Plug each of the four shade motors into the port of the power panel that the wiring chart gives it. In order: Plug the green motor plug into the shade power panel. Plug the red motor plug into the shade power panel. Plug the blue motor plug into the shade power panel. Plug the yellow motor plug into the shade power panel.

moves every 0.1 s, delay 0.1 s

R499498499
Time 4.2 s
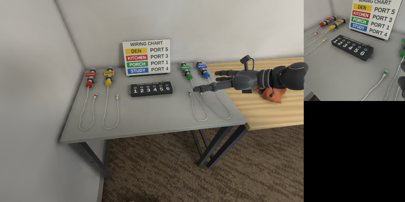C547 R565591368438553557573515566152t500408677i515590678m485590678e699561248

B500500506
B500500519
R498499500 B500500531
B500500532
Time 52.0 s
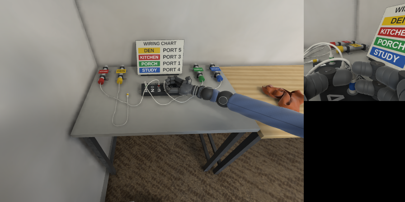C547 R522637421412507546547506588007t500483657i515511659m485514659e670602301

R500499499t500491502i500511501m500509501
Rt500494501m500507501
Rt500496501m500505501
R500499499
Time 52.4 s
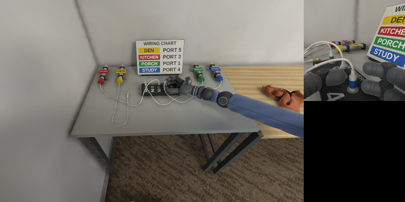C547 R522637421412507546547505588025t500475659i515522660m485523660e671602300

R503498497
R506497496t500501500m500501500
R507496495m500499500
R508495494m500498500
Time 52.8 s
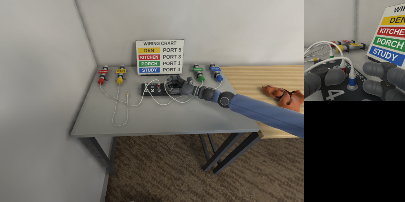C547 R525637420412507546547505588026t500475659i515522660m485524660e672601299

R513491491t500501500m500497500
R519486488t500501500
R521476487502498498500t500501500e517478485
R520466488503495496500t500501500e516470490
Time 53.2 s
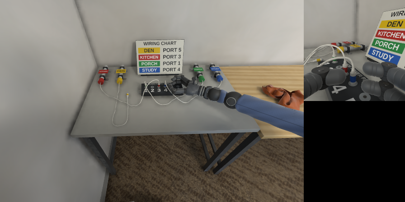C547 R532631416412507546546504589024t500476659i515522660m485522660e678596293

R512458493506490492500
R504457497508486488500
R493461499510483486500e496476522
R483466499510482485500e489484529
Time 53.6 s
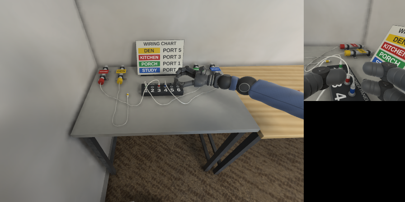C547 R535614414406517531529488595023t500476659i515522660m485522660e680583296

R473474498511481484500e482481540
R464480497512480483500
R459487496512479482500
R456493495512479481500
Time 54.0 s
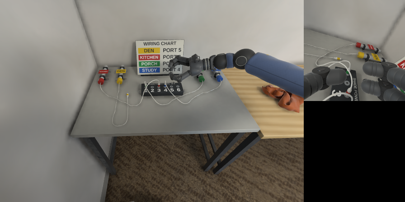C547 R521607412407535508496468595023t500477659i515522660m485522660e671573315

R455497495512479481500e459458557
R455500495513479481500e454454557
R455502495513479481500e449451555
R455504494513479480500
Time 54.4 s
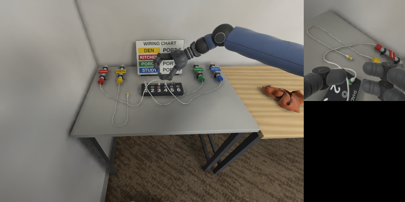C547 R502608409420559490459457580023t500477659i515522660m485522660e652555338

R455506494513479480500
R455507494513479481500
R456510494513480481500e429452537
R458512494513480482500e427453531
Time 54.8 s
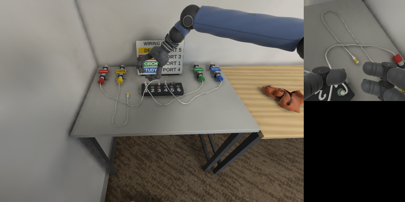C547 R487612407440578482429458557023t500477659i515522660m485522660e631540352

R460515494512480482500
R462519494512481482500
R465524495513481482500
R469529495514480482500
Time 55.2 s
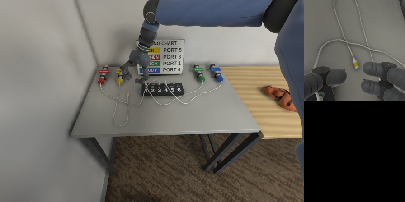C547 R470622404470594485406474522023t500477659i515522660m485522660e591519365

R475532495513480482500e423481508
R482533496512482484500e433486504
R490528497510486487500
R496519498507490491500
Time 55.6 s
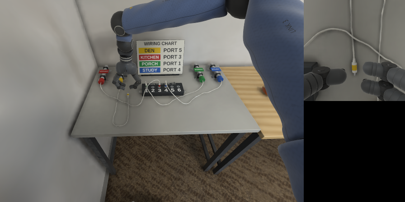C547 R463636403495600497400495493023t500477659i515522660m485522660e564513367

R498511499504494495500
R499504499502498498500
hold
hold
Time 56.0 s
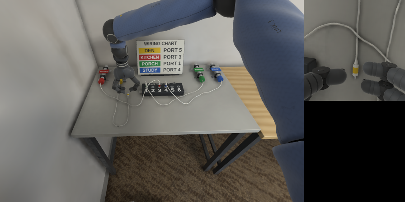C547 R463639403500600500401500487023t500477659i515522660m485522660e559512367

hold
R498505498
R498512497
R498520497
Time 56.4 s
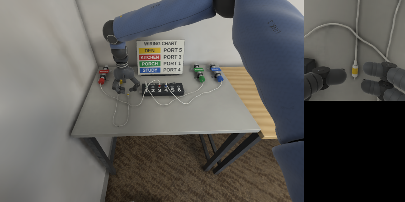C547 R462640403500600500401500488023t500477659i515522660m485522660e559513367

R498523497
R498523498e494514503
R499519498e494514503
R499512498e497510502
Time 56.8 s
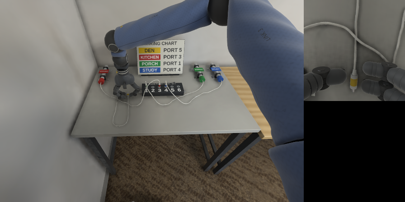C547 R462651402500600500401500488023t500477659i515522660m485522660e557520369

R499507499500501500500e498509502
Re498505501
hold
hold
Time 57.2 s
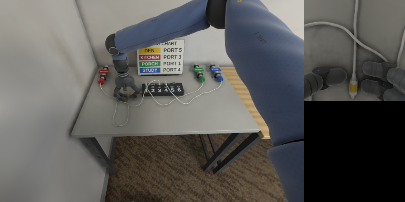C547 R462652402500600500401500488022t500477659i515521660m485521660e557521369

Ri500500501
hold
R500501499
Rt500504500i500496500m500496500
Rt500505500i500495500m500495500
hold
Rt500503500i500496500m500496500
Rt500503501i500496501m500496501
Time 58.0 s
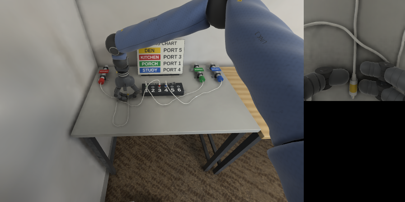C547 R462653402500600500401500488013t500481658i515517659m485517660e557521369

Ri500496501m500496501
Rt500503500i500496500m500496500
Rt500504500i500495500m500495500
Rt500501500i500495500m500499500
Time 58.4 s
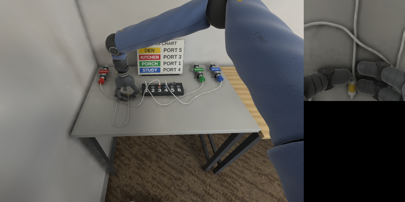C547 R462652402500600500401500488006t500484659i515512660m485513660e557521369

Rt500499500i500496500m500501500
Ri500495500
Ri500495500
hold
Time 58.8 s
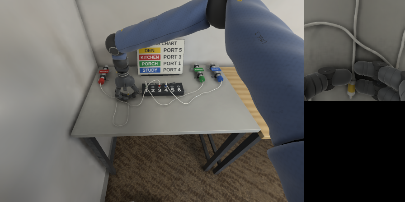C547 R462653402500600500401500488004t500484658i515507660m485513660e557521369

Rt500501500i500501500
Rt500503499i500499499m500498499
Rt500505498i500497499m500496499
Rt500506497i500496498m500495498
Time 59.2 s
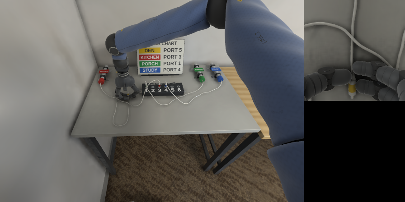C547 R462653402500600500401500488002t500485658i515506659m485513659e557521369

R499498499
R500494499t500505498i500496498
R500488499i500497499
R499483499t500502499i500498499m500497499
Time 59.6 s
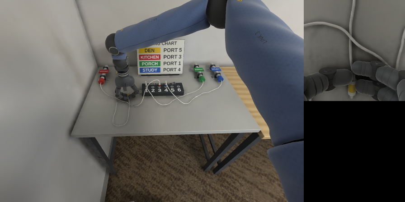C547 R462651402500600500401500488000t500486658i515505659m485512659e558520369

R499483499i500498499
R499486499t500502499i500498499m500497499
R499492499
hold
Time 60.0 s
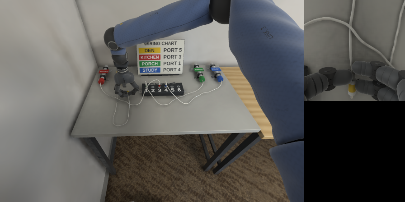C547 R462646402500600500401500488001t500486658i515506660m485512660e558517368

hold
R499495499499502502500
R500489499497505504500
R503479500494509508500
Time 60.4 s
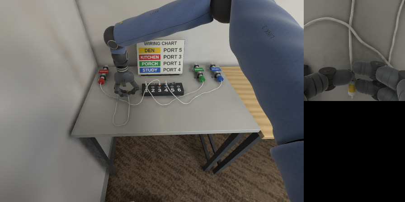C547 R462644402498600499400498491001t500486658i515506660m485512660e562517368

R505470500492513512500e543505499
R511462500490517515500t500503499e558509497
R517459499489519517500e570512493
R523461499488520518500t500504498i500497498m500496498e576513488
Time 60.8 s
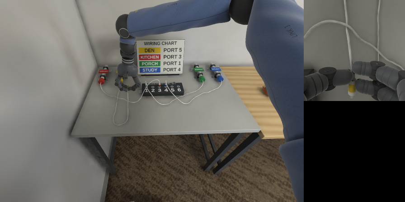C547 R464633402483598491402483509001t500486658i515506660m485512660e577518367

R528464498488519518500t500505498i500496498m500495498e577519484
R532471498489518517500e576530481
R535478498489518516500t500506497i500495497e575536477
R538483497488518516500m500494497e574540472
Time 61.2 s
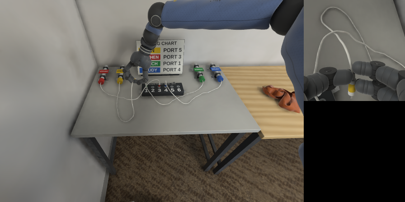C547 R476617402453587484418463543000t500486658i515506660m485512660e617529358

R539485498489518517500e572541466
R540488499489518517500
R543491500489519517500
R544493502488519517500
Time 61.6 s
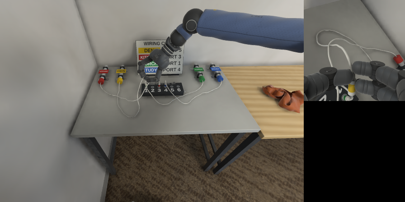C547 R493610402430570488443455569000t500487658i515505660m485512660e646546343

R545495506488520518500e556546449
R545497509488520519500e551544445
R545501512488520519500e544542446
R543505515488520519500e536544448
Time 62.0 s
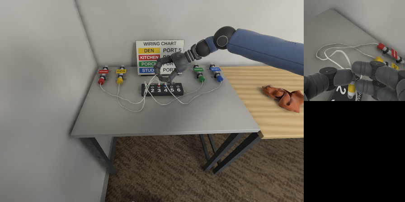C547 R512608406413549501478459589000t500487658i515505660m485512660e667563321

R539511519489521519500e528542453
R535518519489521519500
R527526517489520518500
R520532514489519517500
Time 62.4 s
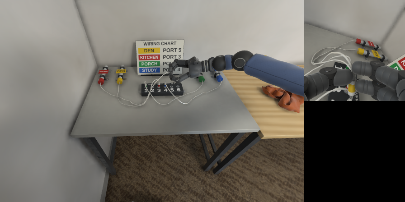C547 R529614415406527521515475596000t500487658i515505660m485512660e676580304

R511533510490518516500
R503530506492517515500
R498522503494513511500e498529485
R497515501496509507500e498517492
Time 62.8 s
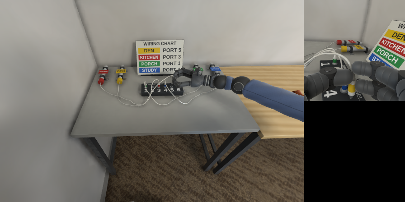C547 R533627420410512541541494591000t500487658i515505660m485512660e677594295

R497507500498505504500t500504498i500497498m500496498
Ri500497499
R499499499t500502499i500498499m500497499
R499499499
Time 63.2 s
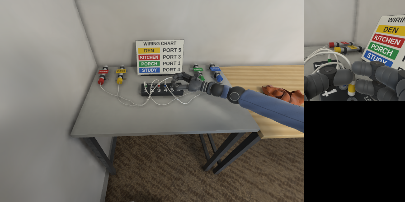C547 R533629420412509546546499589000t500487658i515505660m485512660e677596294

Rt500503499
R498500500t500505498i500496498m500495498
R497501501501500500500t500506497m500495497
R496502501m500494497
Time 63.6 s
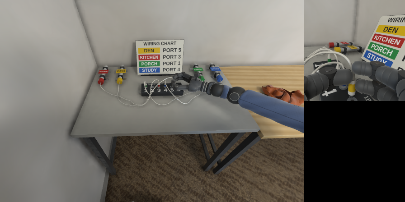C547 R533630420412508546547499589000t500487658i515505660m485512661e676597295

R496502501501500500500
R497502501501500500500i500496497
R497502501501500500500
R498503500501500500500
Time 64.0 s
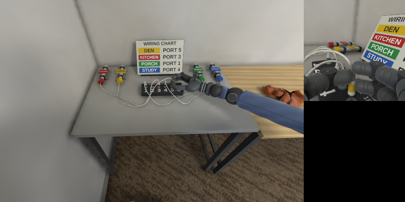C547 R532631421412508546546498589000t500487658i515505660m485512660e675598295

R498503500
R499503500501500500500
R499504500
R499504499
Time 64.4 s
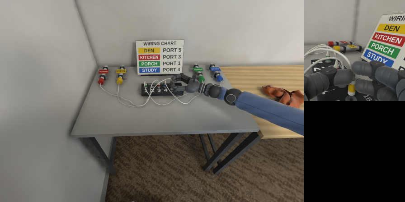C547 R532633422412507546546497589000t500487658i515505660m485512660e675599296

R499502498
R500501498
R500502499t500506497i500495498
R500503499t500508496i500494497m500492496
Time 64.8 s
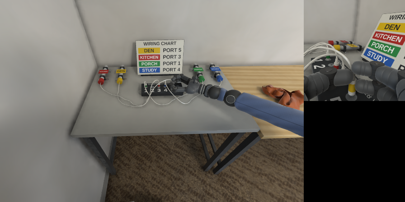C547 R532634421412507547546496589000t500487658i515505660m485512660e674600296

R500504499t500509495i500493496
R500505499t500510494i500492495m500490495
R499506499t500511493i500491495m500489495
R499507499t500512493
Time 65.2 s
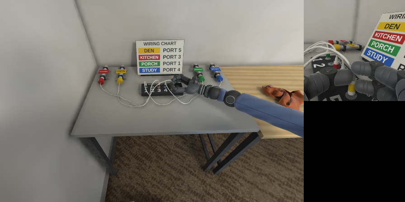C547 R532635422412507547546496588000t500487659i515504660m485511660e674601296

R499507498
R500508498
R500510499i500491494m500489494
hold
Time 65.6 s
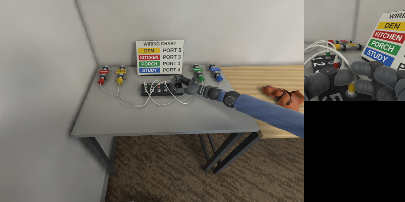C547 R532636422412506547546496588000t500487659i515504660m485511660e674602296

R499509499
hold
hold
R499505499t500515491i500489494m500487493
R499502499t500517489i500487492m500485492
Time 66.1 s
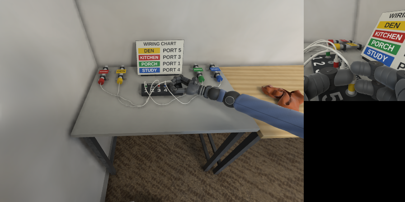C547 R532636422412507547546496588000t500487659i515503659m485511660e674601296

Rt500511492i500494495m500491494
Rt500499498i500508499m500502498
Rt500490501i500517501m500510500
Rt500489502i500518501m500511500
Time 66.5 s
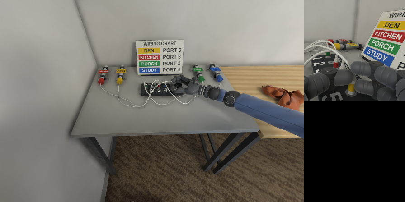C547 R532636422412507547546496588000t500487658i515505659m485512660e674601296

Rt500490502m500509501
Rt500496499i500505500m500504500
R498497498t500500499m500501500
R499497498
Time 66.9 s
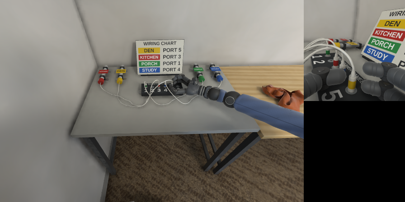C547 R532637421412507547546497588024t500475659i515522660m485522660e674601295

R502497497
R505496496
R506496495
R507497495
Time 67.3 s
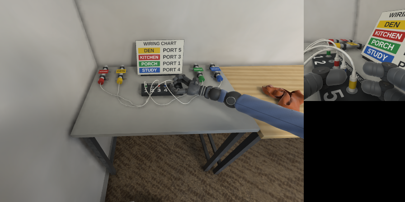C547 R534636420412507547546496588023t500476659i515522660m485522660e675601293

R510497494e507493492
R514494492e509490490
R518490489501498498500
R520486488503496496500
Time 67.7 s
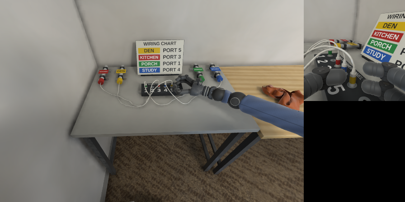C547 R539635418412507546546496589023t500477659i515522660m485522660e679596289

R517479490505491492500
R513475493507487488500
R508471495509483484500e502474513
R506470494510481482500e497482518
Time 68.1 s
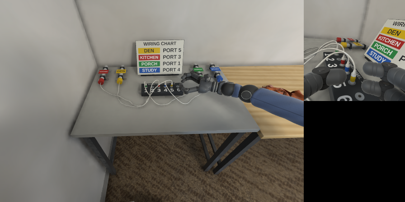C547 R546627414408516535532483593023t500477659i515522660m485522660e682586290

R506470491510480481500e494486521
R508472488510480481500e492486523
R508472485510480480500e489486527
R508473484510480480500e486485532
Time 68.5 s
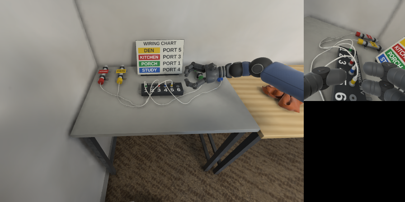C547 R549617410407534515503466594023t500477659i515522660m485522660e681581295

R507477485509481482500e487478531
R506481487508483485500e490470527
R504485490506488489500e494471519
R502490493503492492500e495478513
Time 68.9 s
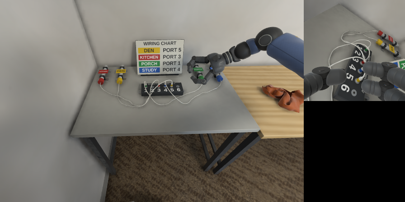C547 R553607403417556498468455583023t500477659i515522660m485522660e677570307

R500495496e497487507
hold
hold
hold
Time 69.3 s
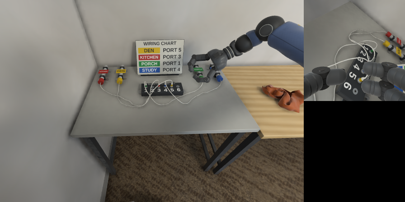C547 R554606402420560495462456581023t500477659i515522660m485522660e676566309

hold
hold
hold
hold
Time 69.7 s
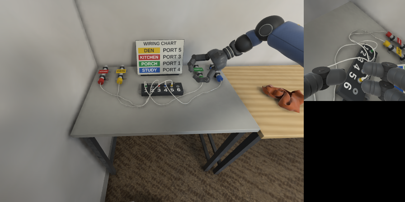C547 R554606402420560495462456581023t500477659i515522660m485522660e676566309

hold
hold
hold
hold
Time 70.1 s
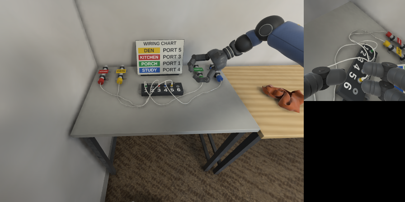C547 R554606402420560495462456581023t500477659i515522660m485522660e676566309

done
